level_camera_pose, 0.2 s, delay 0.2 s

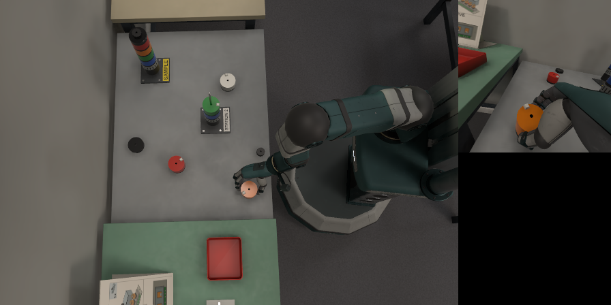R 63 1426 195, -13 88 -47, -96 0 27, 50, tips 15 12 124, 22 77 125, 4 77 125. Base. Camera 1478, 0 98 22, 100 0 0
R516856299487588453404500527050t500500500i500500500m500500500 B500500500

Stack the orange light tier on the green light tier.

R513835307483587454406500534035t501514498i500491499m500495499
